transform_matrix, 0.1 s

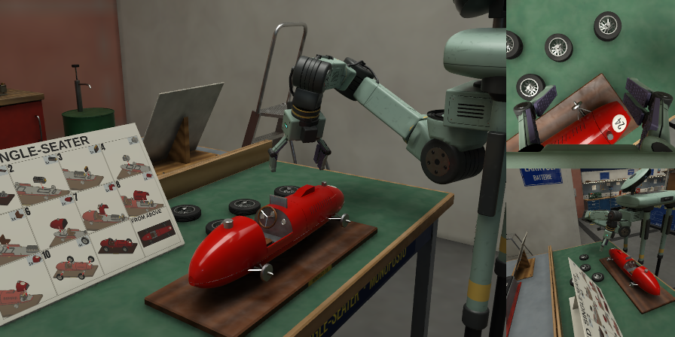R 532 209 148, 30 -22 -93, -59 -81 1, 108. Base. Camera -127 1238 508, 58 -76 -29, -80 -61 -1
matrix: 0.754 -0.585 0.298 0.532 -0.541 -0.811 -0.222 0.209 0.371 0.006 -0.928 0.148; gripper: 0.108
base: 0.000 0.000 0.000

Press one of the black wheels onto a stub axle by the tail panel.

matrix: 0.803 -0.452 0.387 0.548 -0.407 -0.892 -0.196 0.208 0.434 0.000 -0.901 0.139
